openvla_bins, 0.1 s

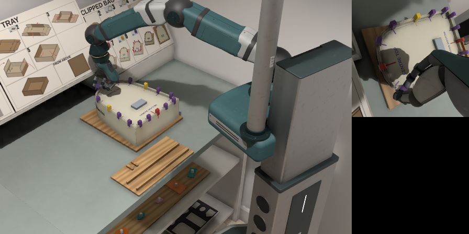R -288 -109 1884, -49 66 57, 85 50 16, 6, tips 22 19 125, 20 40 113, 5 40 64. Base. Camera 1979, 1 -80 -60

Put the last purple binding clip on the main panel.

128 129 129 128 128 128 0 128 128 128 128 128 128 128 128 128 128 128 128
